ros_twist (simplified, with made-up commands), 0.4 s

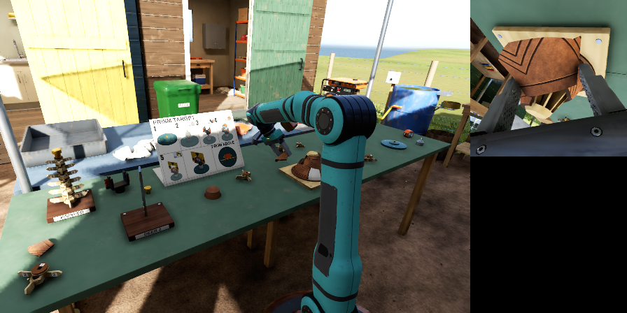R 521 -368 116, -52 -32 -79, 85 -26 -45, 66. Base. Camera -80 592 599, 63 -66 -41, -71 -70 3

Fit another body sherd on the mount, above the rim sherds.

twist: {linear: {x: -0.017, y: -0.114, z: 0.011}, angular: {x: -0.95, y: -0.24, z: -1.13}}
gripper: {position: 0.055}
cmd_vel: {linear: {x: 0.000, y: 0.000}, angular: {z: 0.000}}
